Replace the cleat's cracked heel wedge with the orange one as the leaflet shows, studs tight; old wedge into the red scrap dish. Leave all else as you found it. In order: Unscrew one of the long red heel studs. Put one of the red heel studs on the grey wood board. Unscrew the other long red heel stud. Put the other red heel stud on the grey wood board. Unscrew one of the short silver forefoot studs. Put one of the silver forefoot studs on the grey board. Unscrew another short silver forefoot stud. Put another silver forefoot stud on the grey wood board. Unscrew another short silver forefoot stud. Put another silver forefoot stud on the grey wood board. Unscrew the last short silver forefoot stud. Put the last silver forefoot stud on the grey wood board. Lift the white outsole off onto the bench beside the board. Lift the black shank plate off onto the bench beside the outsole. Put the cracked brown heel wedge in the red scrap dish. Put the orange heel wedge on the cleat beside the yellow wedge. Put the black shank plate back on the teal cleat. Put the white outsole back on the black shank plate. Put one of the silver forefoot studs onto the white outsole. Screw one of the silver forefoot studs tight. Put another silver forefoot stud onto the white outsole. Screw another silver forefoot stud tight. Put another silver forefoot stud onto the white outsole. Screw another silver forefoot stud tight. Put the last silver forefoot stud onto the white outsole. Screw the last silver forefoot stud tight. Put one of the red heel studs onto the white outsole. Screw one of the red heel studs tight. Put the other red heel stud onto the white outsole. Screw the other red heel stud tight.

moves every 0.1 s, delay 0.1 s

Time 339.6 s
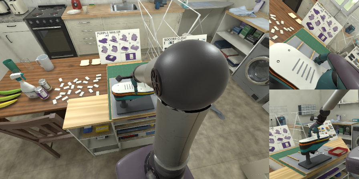C549 R505637382502600503482498598088t516496624i524598626m506600625r490543556l478542551e524529287

Re500504500
R501502499
hold
hold
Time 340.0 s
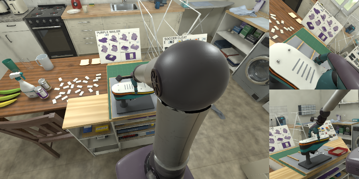C549 R505637382502600503482498598088t516496624i524598626m506600625r490543556l478542551e524529287

hold
Rt499528501
Rt499513501i499493501m500492500
Rt501500500i500501500m500501500
Rt501498500i500503500m500503500
Rt500496500i500504500m500505500
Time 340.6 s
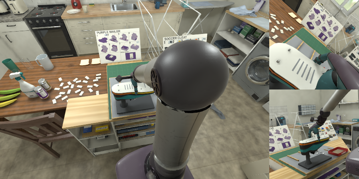C549 R505638382502600503482498598091t516494624i523599625m506601625r490543556l478542551e524529287

Rt500494499i500506499m500505500r500499502l500499502
Rt499494499i500504499m500503500r500499504l501498503
Rt499497499r500497505l501498505
Rr500499506l500499504
